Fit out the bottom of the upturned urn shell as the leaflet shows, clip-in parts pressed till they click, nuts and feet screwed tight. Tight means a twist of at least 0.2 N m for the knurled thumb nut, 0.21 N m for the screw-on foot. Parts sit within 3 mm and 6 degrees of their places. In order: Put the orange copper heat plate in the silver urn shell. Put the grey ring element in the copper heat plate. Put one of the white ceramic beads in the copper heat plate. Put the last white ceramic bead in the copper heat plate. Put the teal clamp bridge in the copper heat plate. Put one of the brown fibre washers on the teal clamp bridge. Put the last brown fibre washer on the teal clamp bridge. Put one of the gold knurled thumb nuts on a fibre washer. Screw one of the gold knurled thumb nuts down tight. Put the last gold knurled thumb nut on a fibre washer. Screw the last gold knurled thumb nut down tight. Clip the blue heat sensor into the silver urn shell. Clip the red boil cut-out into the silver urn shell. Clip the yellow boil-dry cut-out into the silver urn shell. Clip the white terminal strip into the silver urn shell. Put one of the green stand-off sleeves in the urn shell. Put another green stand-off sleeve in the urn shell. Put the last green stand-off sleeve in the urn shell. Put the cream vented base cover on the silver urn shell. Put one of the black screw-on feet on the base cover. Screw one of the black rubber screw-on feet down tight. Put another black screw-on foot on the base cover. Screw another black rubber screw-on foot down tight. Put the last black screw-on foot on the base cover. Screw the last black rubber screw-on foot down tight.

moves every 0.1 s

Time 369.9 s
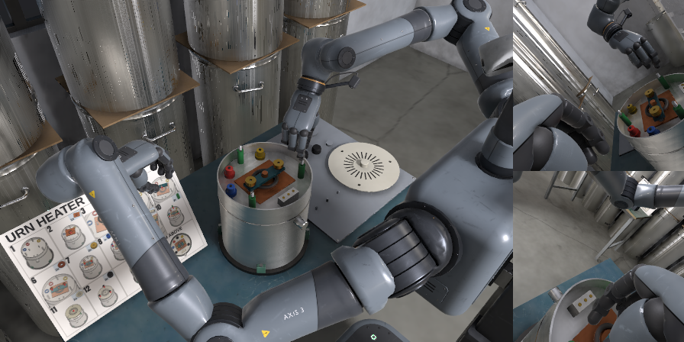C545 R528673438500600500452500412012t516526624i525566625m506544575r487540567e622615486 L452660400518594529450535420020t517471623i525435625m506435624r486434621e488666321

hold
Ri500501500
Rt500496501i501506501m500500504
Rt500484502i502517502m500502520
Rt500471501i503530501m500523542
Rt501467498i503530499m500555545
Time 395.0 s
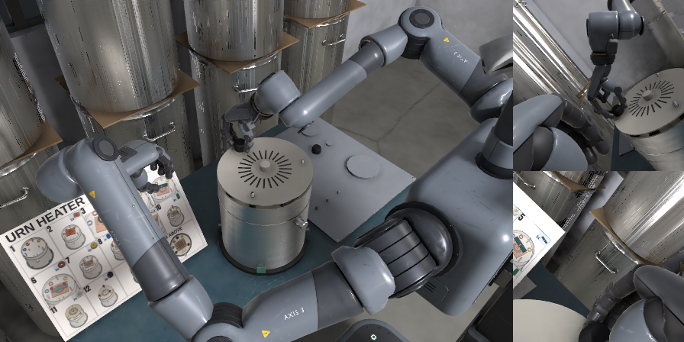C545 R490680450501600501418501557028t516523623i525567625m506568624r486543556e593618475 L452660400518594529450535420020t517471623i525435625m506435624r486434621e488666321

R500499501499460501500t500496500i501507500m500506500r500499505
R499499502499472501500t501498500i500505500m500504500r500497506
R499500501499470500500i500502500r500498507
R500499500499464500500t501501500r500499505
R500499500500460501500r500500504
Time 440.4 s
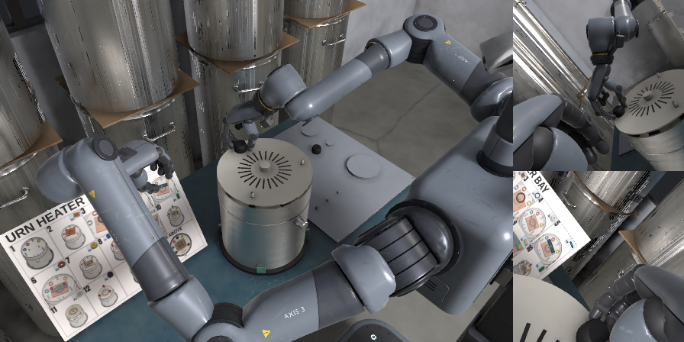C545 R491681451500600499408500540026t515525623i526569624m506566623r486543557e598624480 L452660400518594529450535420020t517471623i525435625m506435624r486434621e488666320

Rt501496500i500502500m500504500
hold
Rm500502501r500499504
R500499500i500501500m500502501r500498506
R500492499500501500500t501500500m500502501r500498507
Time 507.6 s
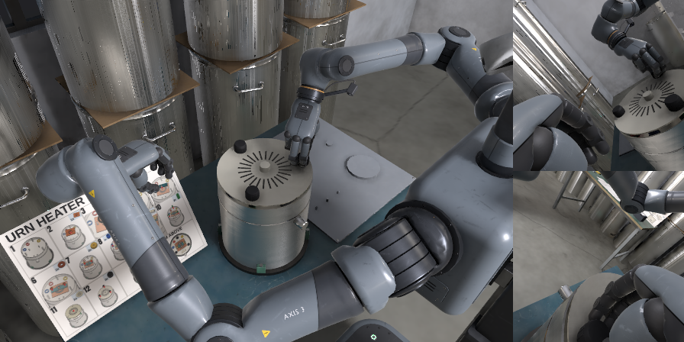C545 R530680439499600497456497410024t517527623i525567624m506566624r486543556e623635490 L452660400518594529450535420020t517471623i525435625m506435624r486434621e488666320

R500501499504529498500
R501501500501542499500t501511497
R501501500500546500500m500497499
R501501499500544501500e515494500
R501502499501545500500t502510498e503507501
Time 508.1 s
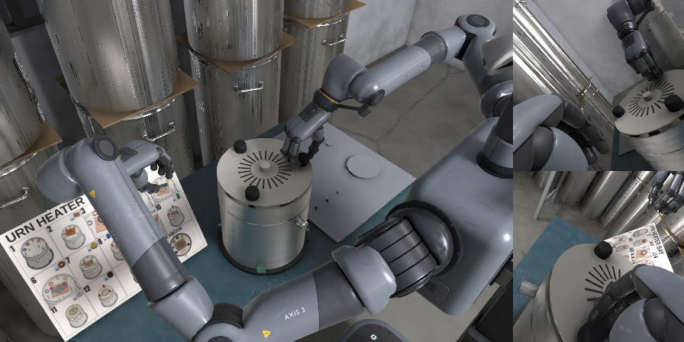C545 R530680438500600500408500462023t516527623i525567624m506566624r486543556e632628490 L452660400518594529450535420020t517471623i525435625m506435624r486434621e488666320

R500502499501547500500
R500501499501549500500t502509498
R500501499501550500500
R499501499501550500500
R499501499501551500500e452492489
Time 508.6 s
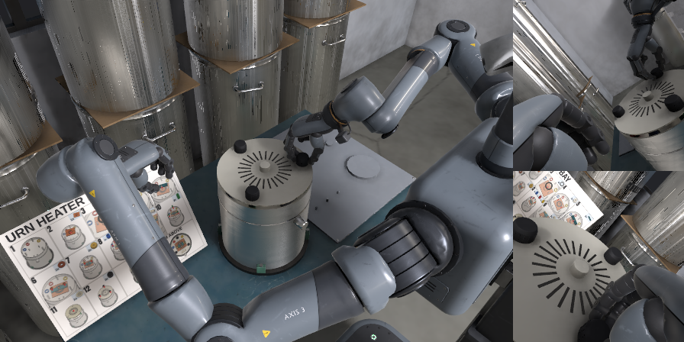C545 R530680438500600499414501550023t516527623i525568624m506566624r486543556e619631489 L452660400518594529450535420020t517471623i525435625m506435624r486434621e488666320

R499501500501551500500e450486483
R499500500501551499500e452474477
R499500500502535499500t501505499i500498500m500498500e468464478
R500500500502508500500t500501500i500501500m500501500e492473489
R500500501500482500500t500499500
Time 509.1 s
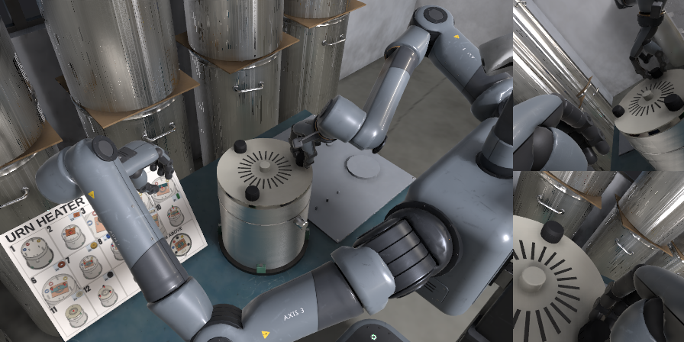C545 R529680438500600500463499593024t515526623i525568624m506566624r486543556e602618480 L452660400518594529450535420020t517471623i525435625m506435624r486434621e488666320

R500501501499461499500t501498500i500502500m500502500e536499516
R501501501499449500500t500498500i500502500m500502500
R501500500499445500500t500498500i500503500m500503500
R500500501500453501500t500497500m500503500e543506510
R499499501500468501500i500501500
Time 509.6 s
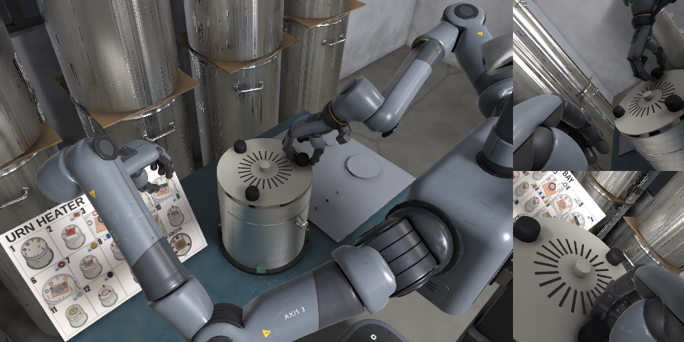C545 R530680438500600500406500533031t516523623i526572624m506570624r486543556e624620488 L452660400518594529450535420020t517471623i525435625m506435624r486434621e488665320

R498500501499472500500i500501500m500502500r500498504
R498500500499463500500m500502500r500499505
R500499500499457500500t501499500r500500507
R501499501499457501500r500499506e507492498
R500499501499460501500r500499505
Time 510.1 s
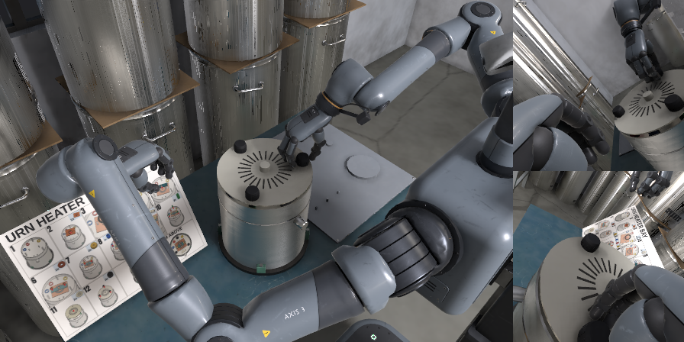C545 R529681438500600501407500464035t516521623i526572624m506573624r487541563e632619488 L452660400518594529450535420020t517471623i525435625m506435624r486434621e488666320

R499499500499460500500e487513502
R499499499499459499500
R500500499499456499500r500500501
R501499499500453500500t500501500i500499500m500499500
R501499499500452500500t500507500i499494500m500493500
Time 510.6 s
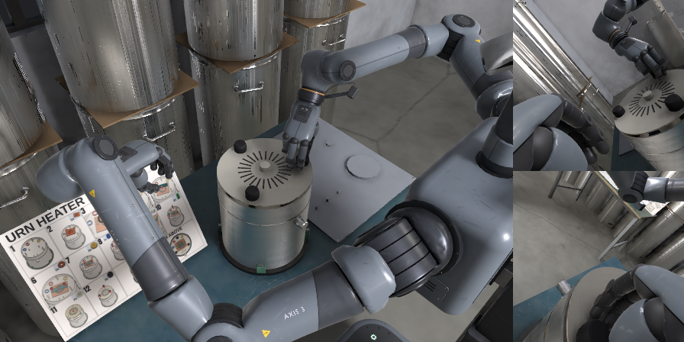C545 R529680438499600500462500407035t517521623i526572624m506573624r487540566e621629489 L452660400518594529450535420020t517471623i525435625m506435624r486434621e488666320

R500499499500453499500t500505500i499495500m500495500e458511490
R500500499500468499500t500504500i500499500m500498500r500500499
R500499499500487499500t500507498i500498499m500499499r500500497
R501499499t500510498i500497499m500498499
Rr500500497
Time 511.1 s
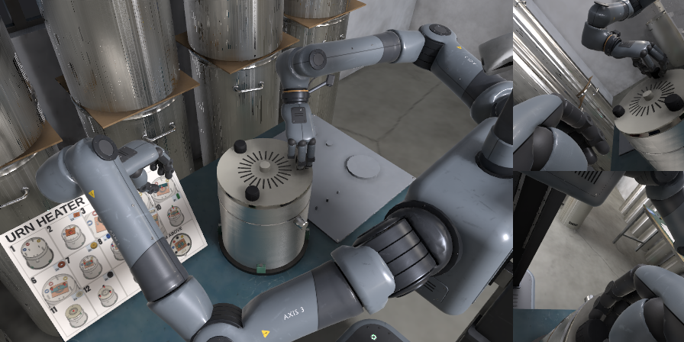C545 R529680438499600500508500400026t517525623i525568624m506567624r487540564e609632486 L452660400518594529450535420020t517471623i525435625m506435624r486434621e488666320

R501499498500501499500t501510498i500496499m500497499r500500497
R500499498500519499500
R500500498501541499500r500500497
R501500499501552500500t501510498i500496500r500500497e543481508
R500500499500555500500m500499500e541470503
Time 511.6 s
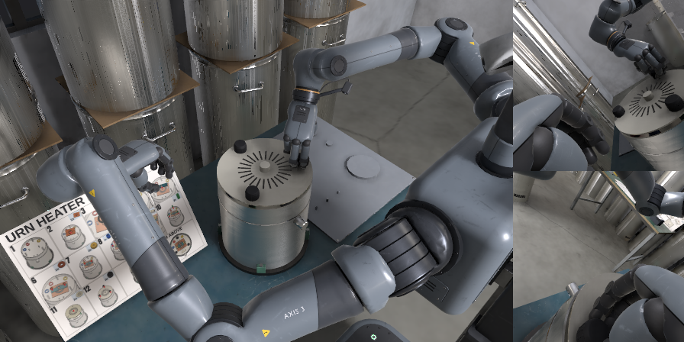C545 R529680439500600501458501409025t517526623i525568624m506566623r487540560e621628489 L452660401518594529450535420020t517471623i525435625m506435624r486434621e488666320

R499500499500550500500r500501497e531457495
R499500499500542501500m500498500e521455490
R499500500500538501500
R499500500500538500500r500501499
R499500499500538500500
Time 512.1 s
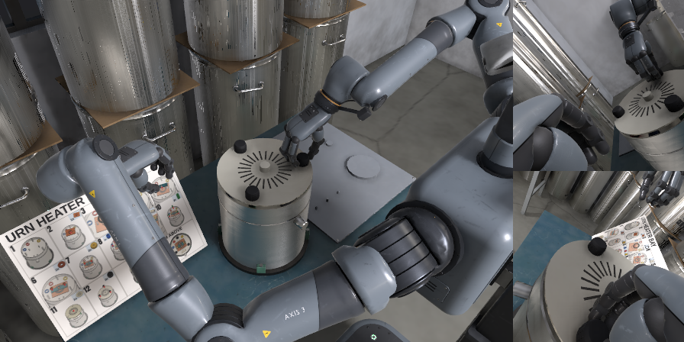C545 R529680438501600500405501468025t516526623i525567624m506566624r487542557e631611485 L452660400518594529450535420020t517471623i525435625m506435624r486434621e488665320

R499500499500539500500
R499500500500546500500
R499500500501553500500e468496495
R498500500502555500500t504510498r500501500
R498500501502556500500e449489483
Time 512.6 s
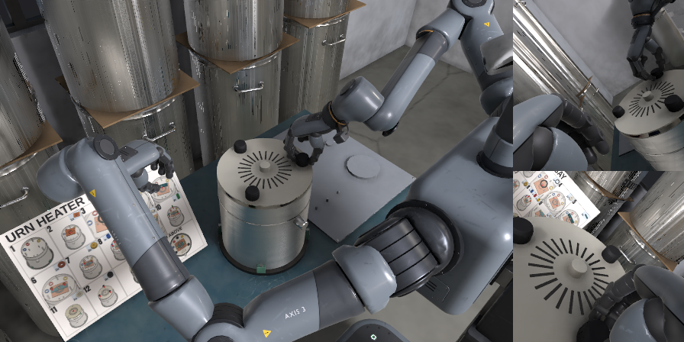C545 R530680438501600499416501553025t516526623i525567625m506566624r486542557e619610484 L453660400518594529450535420020t517471623i525435625m506435624r486434621e488665320

R498499501501556500500
R499499501502550500500t502508498i500497499e454493477
R499500500502526500500t500503500i500499500m500499500
R499500500501496500500t499500500i500501500m500501500
R500500501500471500500t500498500i500502500m500501500
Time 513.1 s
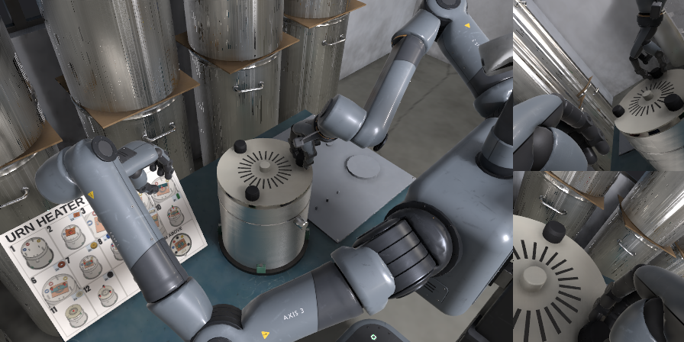C545 R529681438500600499459500591026t516525624i525567625m506567624r486543557e604607477 L452660400518594529450535420020t517471623i525435625m506435624r486434621e488666320

R500500501500456500500t500498500i500503500m500502500e539505518
R501500501500449500500t500498500i500503500m500503500
R501500500500447500500t500497500i500504500m500504500
R500500500500447501500m500503500r500499502e542507510
R500499500499449501500m500503500r500499505
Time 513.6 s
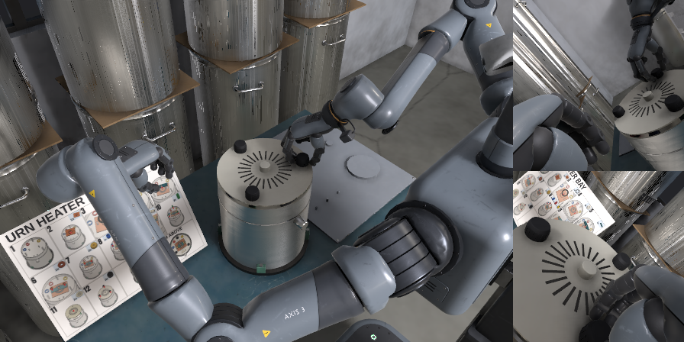C545 R529681438501600500402501521034t516521624i526572624m506571624r486543557e626611485 L452660400518594529450535420020t517471623i525435625m506435624r486434621e488666320

R500499501499455501500r500499505e520492498
R499499501499461501500r500499505
R499499501500464500500r500499505
R499499500500465500500r500499504e494511504
R500500500500464500500r500499503e491531511
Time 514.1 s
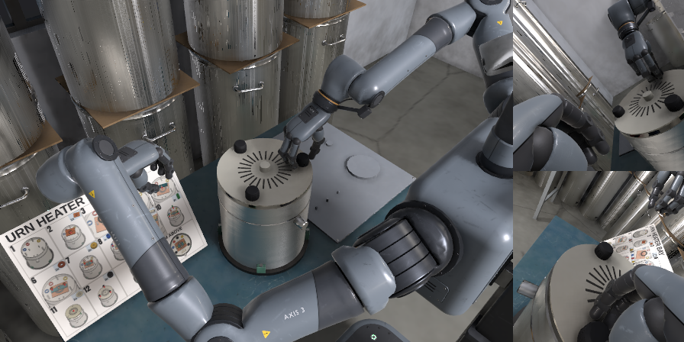C545 R529681438500600501415501448036t516520624i526573624m506573624r487541565e630611485 L452660400518594529450535420020t517471623i525435625m506435624r486434621e488666320

R501500500500461500500e485542512
R501500500500455500500
R500500500500449499500t500505500i500497500m500497500
R500500499500447499500t500510500i499491500m500491500
R500500499500454499500t500503499i500499500m500500501e461514491
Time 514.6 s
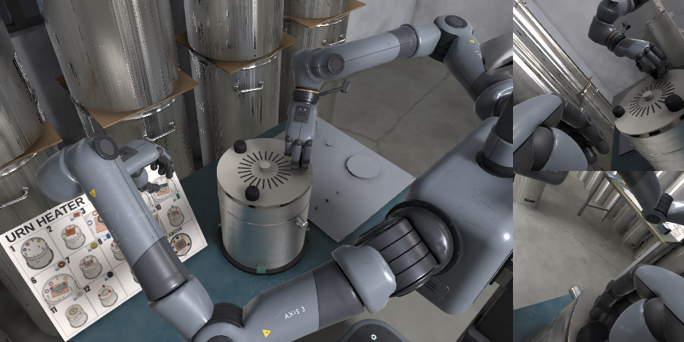C545 R530680438499600500485500401031t517523624i526570625m506570624r487540566e615629488 L452660400518594529450535420020t517471623i525435625m506435624r486434621e488665320

R500500499500473499500t501505499i500500499m500500499r500500499
Rt501509498i500500499m500501499r500500497
Rt501510498m500498499
Rt501511498i500497500m500497500r500500497
R501500499500507500500t501511498i500497500m500497500r500500497
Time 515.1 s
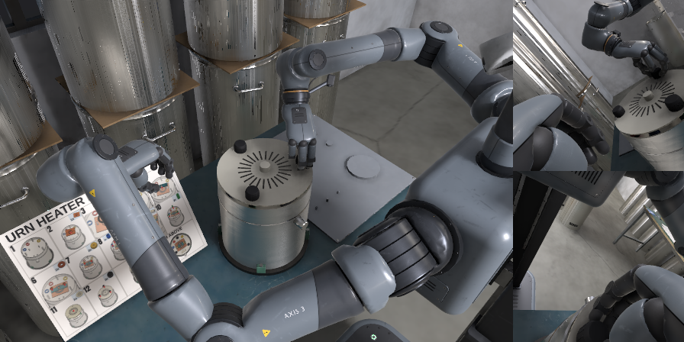C545 R530681438500600500508500400026t516525623i525567624m506568623r487540563e609630486 L452660401518594529450535420020t517471623i525435625m506435624r486434621e488666320

R501500498501528500500m500497500
R501500498501547499500i500497500r500500497e538483508
R502500499500554499500r500500497
R501500499500553500500e537467499
R500500498500547500500t503509498r500501498
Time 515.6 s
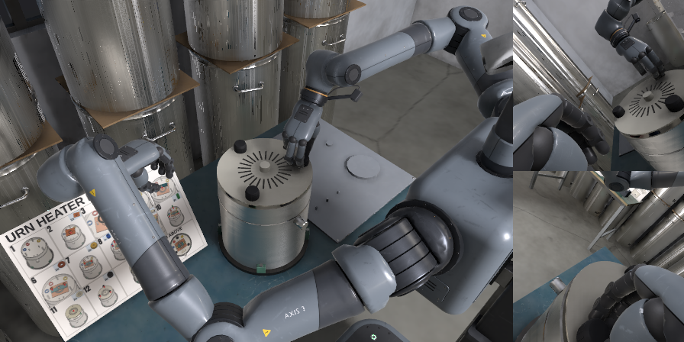C545 R529681439501600500435501424024t515526623i525567624m506566624r487540559e626620488 L453660401518594529450535420020t517471623i525435625m506435624r486434621e488665320

R500500498500541501500m500499499r500501498
R500500498500539501500
R501500498500539500500r500501499e504486495
R500500498500539500500
R499500498501543500500t504509498m500499500r500501499
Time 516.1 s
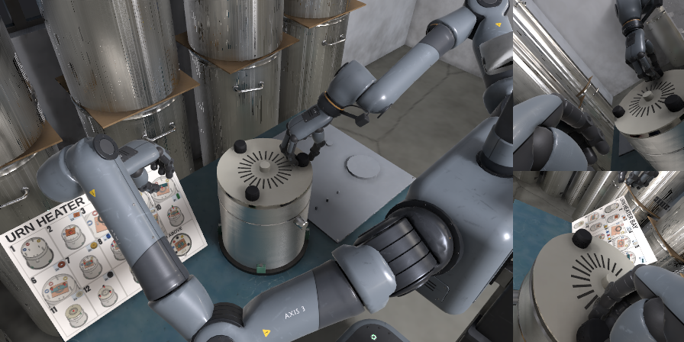C545 R530681438501600500401501488024t515526623i525567624m506566623r487542557e631612486 L452660400518594529450535420020t517471623i525435625m506435624r486434621e488665320

R499500498501550500500t504511498i500495499m500498500
R499500499501554501500e462493492
R499499499501555501500
R499499499502556500500
R498499500502556500500i499494499e447491476
